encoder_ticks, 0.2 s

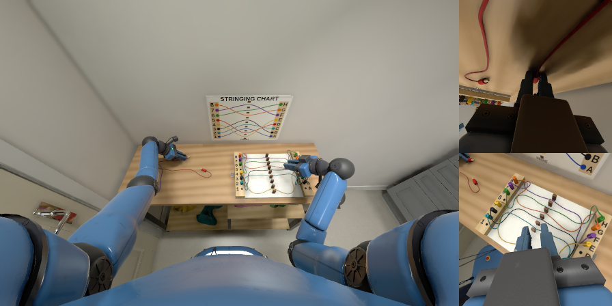R joints 30 5 122 43 -103 -51, 497 -285 986, 54 46 -71, 64 -76 0, 21. L joints 19 41 39 36 -81 85, 665 280 819, 19 -54 -82, 94 34 0, 14. Torso joints 679. Base. Camera 105 -1 1597, 60 -1 -80, -1 -100 0
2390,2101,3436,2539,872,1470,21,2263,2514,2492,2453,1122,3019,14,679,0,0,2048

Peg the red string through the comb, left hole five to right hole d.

2382,2100,3439,2539,872,1472,61,2260,2504,2548,2444,1082,3037,0,679,0,0,2048
